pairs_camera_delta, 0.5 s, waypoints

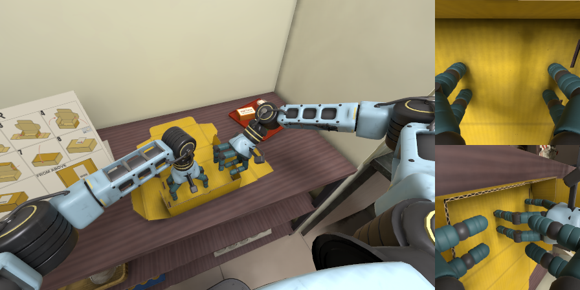R 13 79 587, -63 74 24, -65 -33 -68, 38, tips 18 -27 112, 19 28 112, -19 28 113, -19 -29 113. L -99 143 627, 0 67 74, -91 31 -28, 93, tips 19 54 131, 19 -55 131, -19 -54 131, -19 54 131. Base. Camera 575, 0 -68 -74

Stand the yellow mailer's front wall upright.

R: position x=+0 y=+7 z=+5 rotation rx=-1.1 ry=-0.9 rz=+1.3 grip=+5 thumb thumb_x=+0 thumb_y=-7 thumb_z=+2 index index_x=+0 index_y=+0 index_z=+0 middle middle_x=+0 middle_y=+0 middle_z=+0 ring ring_x=+0 ring_y=-3 ring_z=+1 | L: position x=+2 y=-22 z=-28 rotation rx=-0.4 ry=-0.2 rz=+0.0 grip=-1 thumb thumb_x=-1 thumb_y=-2 thumb_z=+1 index index_x=+0 index_y=+2 index_z=+0 middle middle_x=+0 middle_y=+2 middle_z=+1 ring ring_x=+0 ring_y=-2 ring_z=+1 | base forward=+0 left=+0 turn_left=+0.0
